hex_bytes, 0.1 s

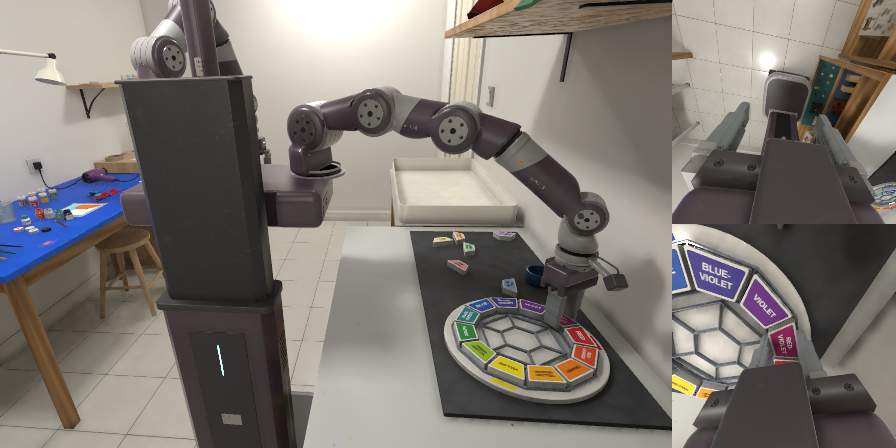R 434 480 636, -1 100 1, 91 0 41, 36. L -280 319 1197, 0 100 0, 99 0 -11, 94. Base. Camera 1342, -1 38 92, 100 4 0

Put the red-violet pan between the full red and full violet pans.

8087FC80D800800800838800800800800800800000800800800
